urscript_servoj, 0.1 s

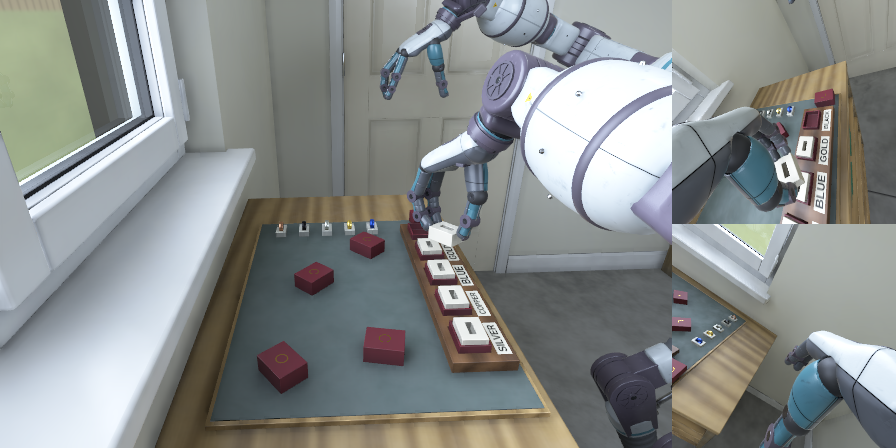R joints 81 99 -22 118 -89 74 -154, 589 -512 264, 0 0 -100, 100 0 0, 119, tips 21 -14 152, 30 130 154, 6 130 155. L joints 127 39 -81 123 76 -70 32, 629 -31 128, 1 8 -100, -60 80 6, 43, tips 21 -26 153, 34 -90 155, 9 -90 154. Torso joints 273. Base. Camera 843 619 452, -4 -90 -44, -100 5 -1
servoj([1.4131, 1.7246, -0.3758, 2.0662, -1.5512, 1.2870, -2.6891]) # right
rq_move(0) # right
set_thumb([0.021, -0.014, 0.152]) # right
set_index([0.030, 0.130, 0.154]) # right
set_middle([0.006, 0.130, 0.155]) # right
servoj([2.2213, 0.6853, -1.4053, 2.1414, 1.3264, -1.2294, 0.5565]) # left
rq_move(162) # left
set_thumb([0.021, -0.026, 0.153]) # left
set_index([0.034, -0.090, 0.155]) # left
set_middle([0.009, -0.090, 0.154]) # left
set_torso([0.273])
set_base([0.000, 0.000, 0.0000])

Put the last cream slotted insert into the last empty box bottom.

servoj([1.4147, 1.7281, -0.3805, 2.0670, -1.5486, 1.2806, -2.6893]) # right
servoj([2.2051, 0.5654, -1.4064, 2.0360, 1.4171, -1.1625, 0.2987]) # left
rq_move(194) # left
set_thumb([0.022, -0.044, 0.149]) # left
set_index([0.033, -0.080, 0.153]) # left
set_middle([0.009, -0.082, 0.152]) # left
set_base([0.000, 0.000, -0.0002])
